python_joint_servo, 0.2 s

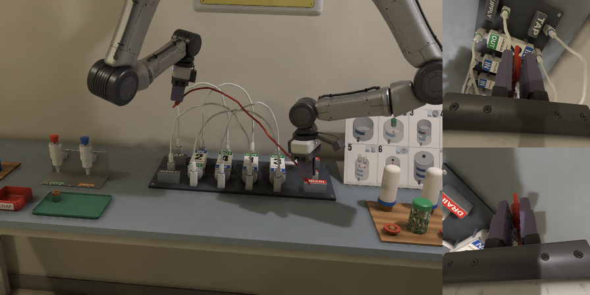R joints -21 37 -69 115 -7 -82 10, 3 -164 133, -5 -13 -99, -91 42 -1, 13. L joints -23 20 -16 134 3 -112 -56, 214 249 272, -3 17 -98, 98 19 0, 13. Torso joints 633. Base. Camera -1172 -33 678, 92 9 -38, 11 -99 2
right.servo_j([-0.360, 0.650, -1.207, 2.016, -0.114, -1.438, 0.171])
right.gripper.move(0.013)
left.servo_j([-0.403, 0.355, -0.280, 2.345, 0.057, -1.949, -0.969])
left.gripper.move(0.013)
torso.move(0.633)
base.move(0.000, 0.000, 0.000)

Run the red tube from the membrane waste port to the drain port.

right.servo_j([-0.386, 0.689, -1.189, 2.038, -0.128, -1.332, 0.224])
right.gripper.move(0.000)
left.servo_j([-0.291, 0.386, -0.379, 2.346, 0.140, -2.011, -0.796])
left.gripper.move(0.000)
